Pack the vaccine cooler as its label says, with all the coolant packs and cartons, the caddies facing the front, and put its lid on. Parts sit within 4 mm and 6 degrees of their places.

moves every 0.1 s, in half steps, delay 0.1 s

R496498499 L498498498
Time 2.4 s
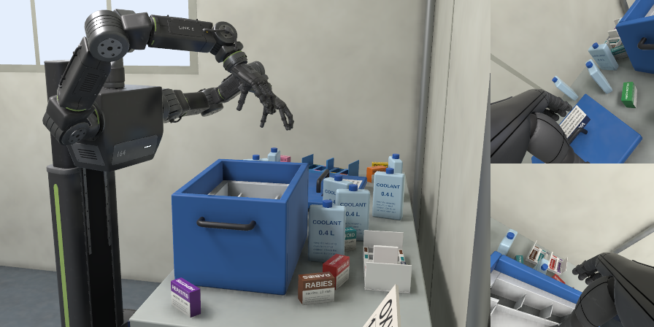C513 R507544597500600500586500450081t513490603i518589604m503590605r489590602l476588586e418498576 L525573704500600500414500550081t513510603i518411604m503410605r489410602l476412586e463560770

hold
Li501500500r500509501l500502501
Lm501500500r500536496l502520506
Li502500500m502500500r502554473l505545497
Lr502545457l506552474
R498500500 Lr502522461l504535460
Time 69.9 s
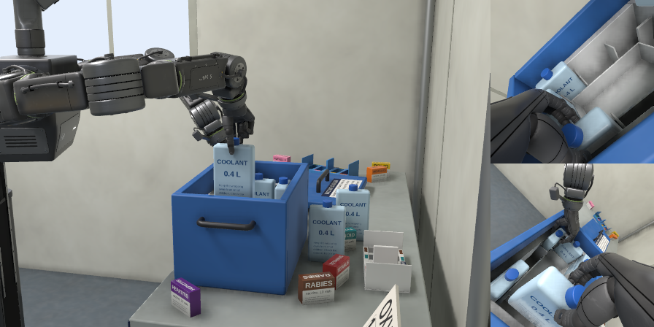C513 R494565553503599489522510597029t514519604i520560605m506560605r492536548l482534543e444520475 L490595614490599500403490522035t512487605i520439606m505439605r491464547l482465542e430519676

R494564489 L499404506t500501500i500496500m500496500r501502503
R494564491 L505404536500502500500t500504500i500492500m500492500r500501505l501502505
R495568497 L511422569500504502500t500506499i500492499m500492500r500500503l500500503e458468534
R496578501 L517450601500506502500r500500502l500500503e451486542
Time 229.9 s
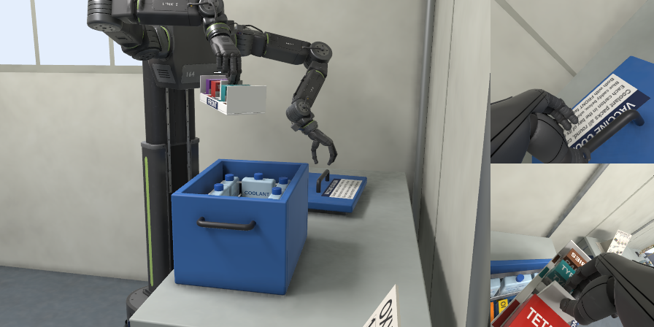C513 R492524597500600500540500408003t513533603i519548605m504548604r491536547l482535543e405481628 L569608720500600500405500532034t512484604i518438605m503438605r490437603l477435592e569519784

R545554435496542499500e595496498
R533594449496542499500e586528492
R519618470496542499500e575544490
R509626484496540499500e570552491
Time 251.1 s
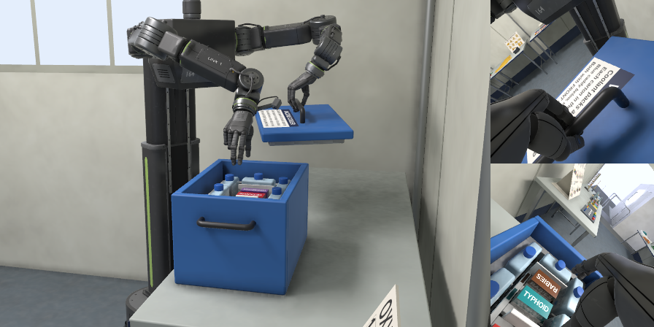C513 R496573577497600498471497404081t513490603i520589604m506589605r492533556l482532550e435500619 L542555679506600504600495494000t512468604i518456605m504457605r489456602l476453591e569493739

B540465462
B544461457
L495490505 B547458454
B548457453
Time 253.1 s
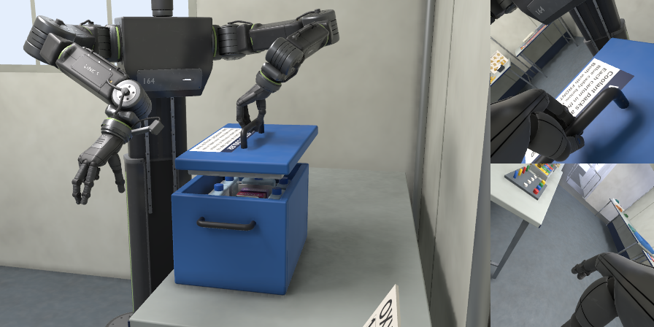C513 R429574505497600499442498419081t513490603i520589604m506589605r492533556l482532550e387500567 L505555587507600503593495463000t512468603i518456605m503458605r489457602l476453591e553493640

hold
hold
hold
L502520502497498496500t501476489r501506497l500502500
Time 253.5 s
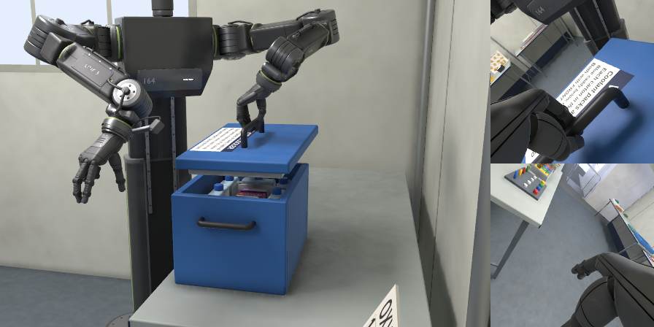C513 R429574505497600499442498419081t513490603i520589604m506589605r492533556l482532550e387500567 L505555587507600503593495463000t512468603i518456605m503458605r489457602l476453591e553493640

L507546503495498493500
L507558505495498493500
L501548504
L488532500
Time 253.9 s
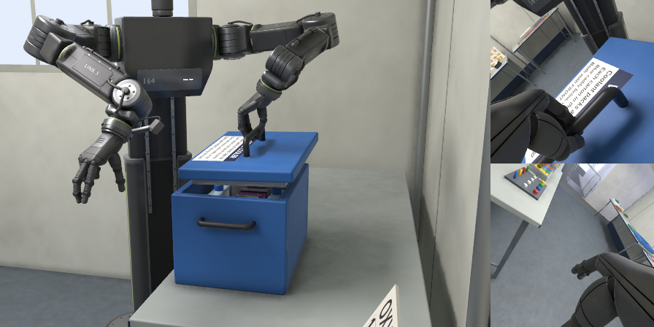C513 R429574505497600499442498419081t513490603i520589604m506589605r492533556l482532550e387500567 L506561587510600501593491464000t513468604i518456605m503458605r489457602l476453592e553496640

L475516497r502507497l501503499e486506478
L466506494e483502477
L462498491e481498475
L464496491498500500500e481500475
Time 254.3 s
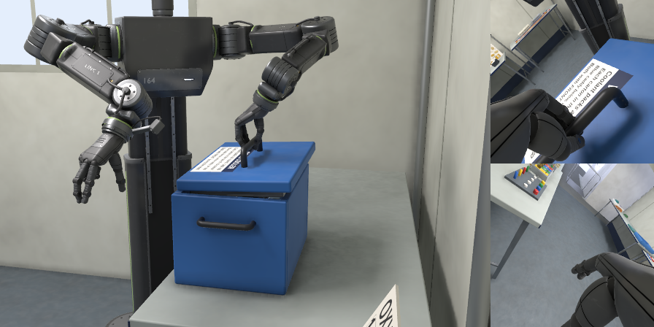C513 R430574505497600499442498419081t513490603i520589604m506589605r492533556l482532550e387500567 L504567586510599500593490464000t513468604i518456605m503458605r490457602l476454591e551498638

L472498491498498502500
L487506496497496507500
L500516502496494509500
L507522505494494511500t498475488r500504497
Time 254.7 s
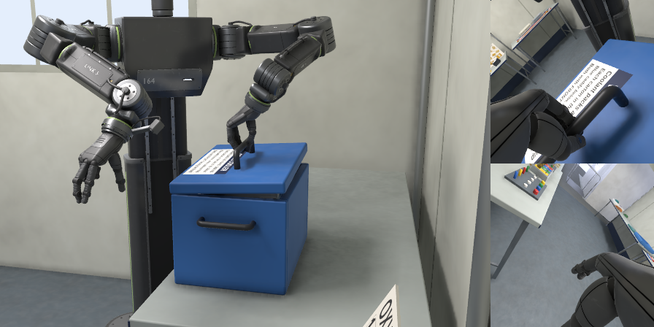C513 R430574505497600499442498419081t513490603i520589604m506589605r492533556l482532550e387500567 L499568585509600500593491465000t514469604i518457604m504458604r490458602l476455591e550498635

L510522508496494511500
L505512507
hold
L501500504
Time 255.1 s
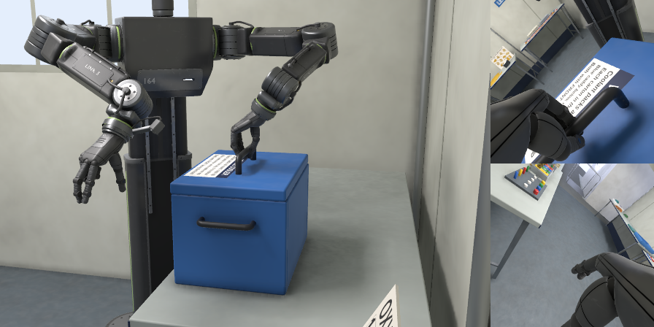C513 R429574505497600499442498419081t513490603i520589604m506589605r492533556l482532550e387500567 L501572585503600497595496468000t513468604i518457604m504458604r490457602l476453591e552502638

hold
hold
L501504504t500487495i499508497r500502499l501501500
Lt500501500i500501500m500499500r500500501l501500500
Li500499500r500499500l500499500
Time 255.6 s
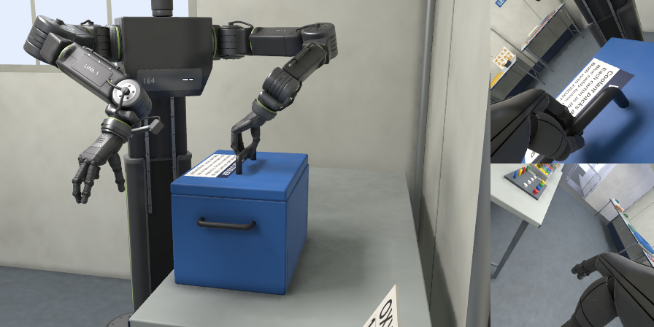C513 R429574505497600499442498419081t513490603i520589604m506589605r492533556l482532550e387500567 L501572586503600497595496468000t513468604i518457604m504459604r489457601l476453592e552502639

Lt500502500i500499500m500498500r500498500l500498500
Lt500502500i500498500m500497500r500497500
Lt500503500i500497500m500496500r500496500l500497500
L498498502t500509500i500490500m500489500r500491500l499490500
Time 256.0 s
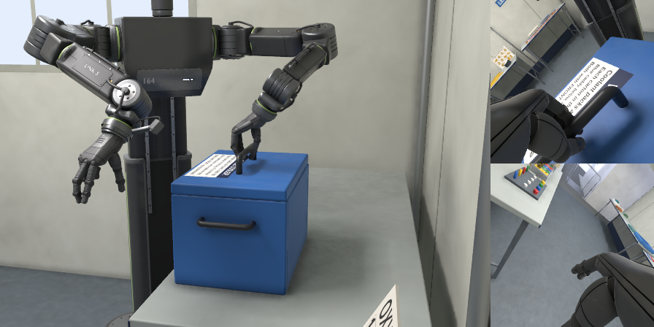C513 R429574505497600499442498419081t513490603i520589604m506589605r492533556l482532550e387500567 L501573586503600497595496468003t512471604i518455605m504456604r489455602l476451592e552503639

Lt500514501i500485501m500485501r500487500l500489500
Lt500516501i500483501m500483501r500484501l500486500
Lt500511501i500487501m500487501l500489500
Lm500491500r500490500l501492500
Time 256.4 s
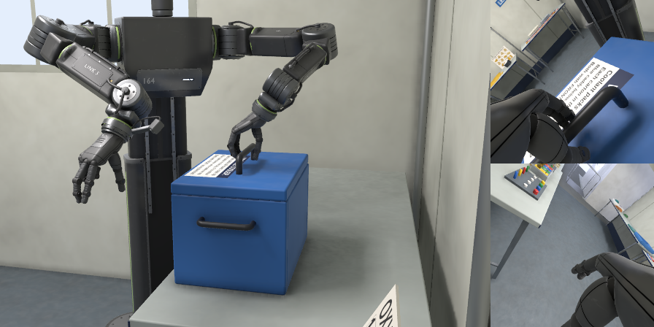C513 R429574505497600499442498419081t513490603i520589604m506589605r492533556l482532550e387500567 L501573586503600497595496468033t512485605i518439606m503440605r489440602l476438592e552503639

Ll501495500
Lm500498500
hold
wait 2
L498486500i500499500
